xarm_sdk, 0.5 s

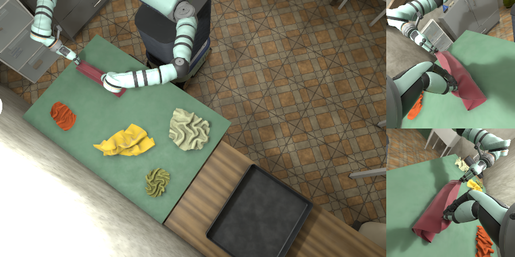R 648 -107 92, -5 0 -100, 3 100 0, 0, tips 12 36 105, 18 43 105, 3 40 105. L 644 110 84, -5 0 -100, -3 100 0, 0, tips 13 -37 104, 18 -47 105, 3 -40 106. Base. Camera 839 747 1245, -20 -15 -97, -57 82 -1
right.set_servo_cartesian([647.6, -107.2, 91.6, 179.8, -2.7, 178.2])
right.set_gripper_position(0)
right.move_thumb(12.5, 35.8, 104.6)
right.move_index(17.6, 42.8, 105.5)
right.move_middle(2.8, 40.3, 105.4)
left.set_servo_cartesian([644.1, 109.9, 83.9, -179.9, -2.7, -178.5])
left.set_gripper_position(0)
left.move_thumb(12.7, -37.2, 104.4)
left.move_index(17.6, -46.8, 104.9)
left.move_middle(3.4, -40.3, 106.0)
base.move(0.0, 0.0, 0.0)

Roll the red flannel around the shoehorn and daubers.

right.set_servo_cartesian([682.6, -107.8, 67.7, 179.5, -4.9, 175.3])
right.set_gripper_position(5)
right.move_thumb(17.3, 69.8, 84.1)
right.move_index(15.5, 20.1, 92.8)
right.move_middle(5.0, 27.5, 97.5)
left.set_servo_cartesian([675.4, 110.2, 62.9, -180.0, -4.8, -175.8])
left.move_thumb(17.8, -70.1, 83.7)
left.move_index(16.2, -27.0, 94.6)
left.move_middle(5.0, -26.5, 97.1)
base.move(-0.1, -0.1, 0.0)
